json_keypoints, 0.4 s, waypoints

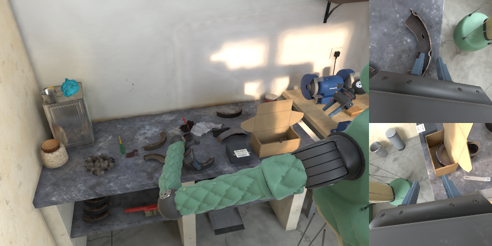R 632 -395 280, 17 70 -69, 97 -24 0, 56. L 761 348 39, -14 -51 -85, -96 27 0, 30. Base. Camera -413 845 1209, 78 -28 -57, -36 -93 -4
{"right": {"points": [610.9, -479.6, 362.9, 594.7, -386.2, 280.0, 668.4, -404.2, 280.1]}, "left": {"points": [778.6, 408.6, 141.2, 737.3, 354.5, 39.3, 785.1, 341.0, 39.1]}, "base": [0.0, 0.0, 0.000]}

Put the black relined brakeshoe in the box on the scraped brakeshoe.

{"left": {"points": [778.0, 406.5, 134.9, 736.9, 352.5, 32.8, 784.7, 339.1, 32.8]}, "base": [0.0, -0.1, 0.000]}
